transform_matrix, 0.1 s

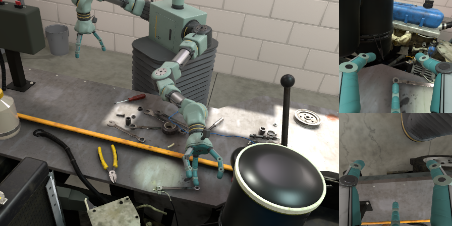R 506 -109 121, 0 0 -100, 0 100 0, 142, tips 0 -82 147, 71 41 147, -71 41 147. L 583 770 49, 54 74 -39, 79 -29 54, 99, tips 0 57 146, 49 -28 147, -51 -29 146. Camera 1146 1161 796, -56 -57 -60, -75 65 9
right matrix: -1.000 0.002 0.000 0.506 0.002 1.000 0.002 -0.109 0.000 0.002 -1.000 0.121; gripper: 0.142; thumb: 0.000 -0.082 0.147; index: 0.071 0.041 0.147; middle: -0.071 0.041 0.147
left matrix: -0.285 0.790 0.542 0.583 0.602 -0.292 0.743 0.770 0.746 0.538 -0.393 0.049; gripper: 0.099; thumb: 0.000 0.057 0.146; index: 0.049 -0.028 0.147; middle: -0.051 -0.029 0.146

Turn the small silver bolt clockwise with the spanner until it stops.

right matrix: -1.000 0.003 -0.002 0.508 0.003 1.000 0.000 -0.107 0.002 0.000 -1.000 0.120
left matrix: -0.328 0.766 0.553 0.594 0.563 -0.311 0.765 0.780 0.758 0.563 -0.330 0.048; gripper: 0.084; middle: -0.031 -0.010 0.147
